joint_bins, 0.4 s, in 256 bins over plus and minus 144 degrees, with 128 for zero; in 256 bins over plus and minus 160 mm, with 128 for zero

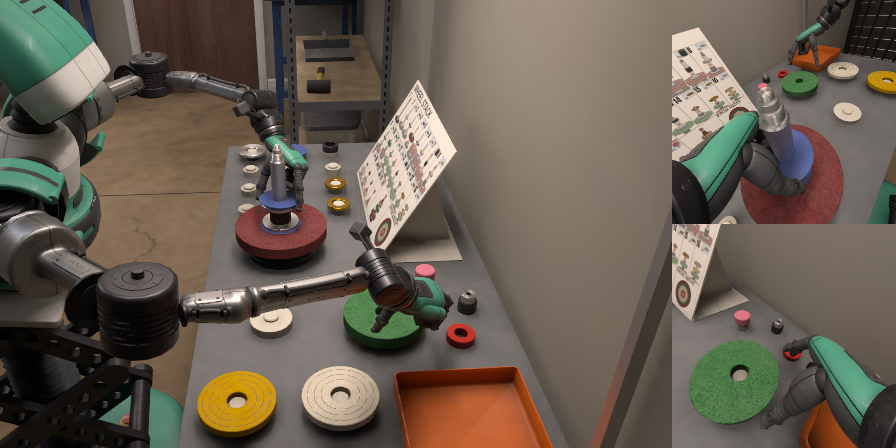R joints 106 55 -101 71 114 -44 1, 671 -285 862, -7 34 -94, 98 20 0, 96, tips 15 -12 123, 24 105 124, 6 106 125, -10 40 66, -21 39 60. L joints 103 59 -90 109 108 -50 15, 502 84 910, -30 -35 -89, -79 61 3, 56, tips 16 1 124, 16 -95 127, 7 -45 63, -10 -42 56, -22 -41 51. Torso joints 170. Base. Camera 371 -1066 1574, 18 83 -53, 98 -21 0

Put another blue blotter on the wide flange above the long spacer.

128 128 128 128 128 128 128 255 128 128 128 128 128 128 128 128 128 128 128 128 128 128 128 128 128 128 128 128 128 128 161 128 149 128 128 109 126 128 128 128 128 128 128 128 128 128 128 128 128 128
